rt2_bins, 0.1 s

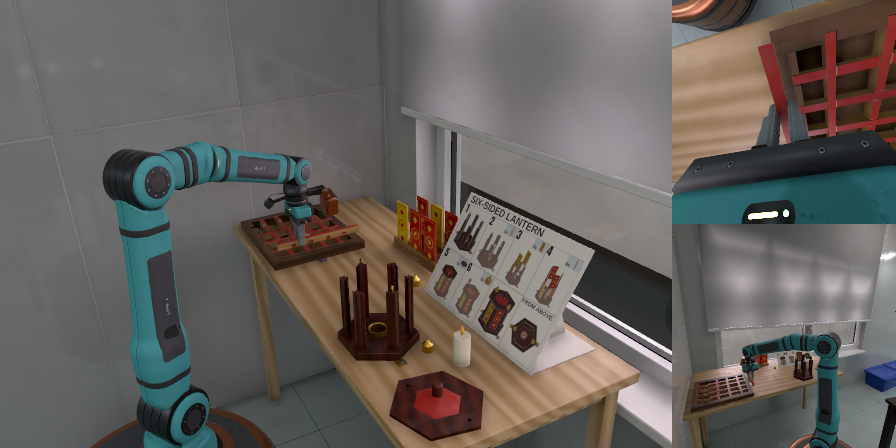R 581 230 83, -1 -1 -100, 15 99 -1, 13. Base. Camera -173 -1218 833, 48 78 -40, 84 -54 -6

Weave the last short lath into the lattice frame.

0 131 147 129 129 129 128 255 128 128 128
